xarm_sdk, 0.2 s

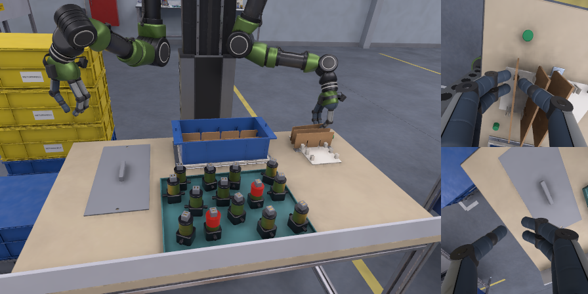R 343 -460 222, 0 0 -100, 45 89 0, 21, tips 0 -20 146, 12 18 146, -12 18 146. L 217 429 66, -8 -1 -100, 99 12 -8, 10, tips 0 14 146, 12 -14 146, -12 -13 147. Base. Camera 1145 -202 561, -83 19 -52, 19 98 5
right.set_servo_cartesian([342.7, -460.2, 221.9, 180.0, -0.3, 153.5])
right.set_gripper_position(143)
right.move_thumb(0.0, -19.9, 145.6)
right.move_index(11.5, 18.5, 146.3)
right.move_middle(-11.5, 18.5, 146.3)
left.set_servo_cartesian([217.2, 429.3, 66.0, -175.4, -0.1, 96.7])
left.set_gripper_position(67)
left.move_thumb(0.0, 13.9, 146.0)
left.move_index(11.5, -13.7, 146.5)
left.move_middle(-11.5, -12.7, 146.9)
base.move(0.0, 0.0, 0.0)

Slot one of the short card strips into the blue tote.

right.set_servo_cartesian([342.8, -460.2, 221.9, 180.0, -0.3, 153.5])
right.set_gripper_position(146)
right.move_thumb(0.0, -20.5, 144.9)
right.move_index(11.5, 18.4, 146.8)
right.move_middle(-11.5, 18.4, 146.8)
left.set_gripper_position(5)
left.move_thumb(0.0, 8.0, 146.0)
left.move_index(11.5, -8.7, 146.4)
left.move_middle(-11.5, -7.3, 146.8)
base.move(0.0, -0.2, 0.0)
